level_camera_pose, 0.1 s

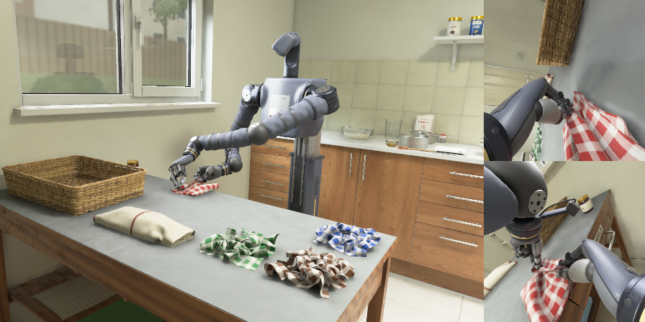R -180 432 1606, -33 30 -89, -94 -1 35, 0, tips 16 37 127, 24 48 125, 6 48 125, -10 43 56, -22 42 51. L -247 430 1496, 20 83 -52, 83 14 54, 0, tips 15 -38 125, 25 -49 125, 7 -52 127, -10 -43 56, -22 -42 51. Base. Camera 463, 1 21 98, 100 -4 0
R455608651467530411406499535000t500500500i500500500m500500500r500500500l500500500 L438608624520583448583514554000t500500500i500500500m500500500r500500500l500500500 B500500500

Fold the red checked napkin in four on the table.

R454609652467531411406500535000t505548475i492482490m498481488r499500500l501499500 L437608625518583447585514552000t506457477i492519491m497522486
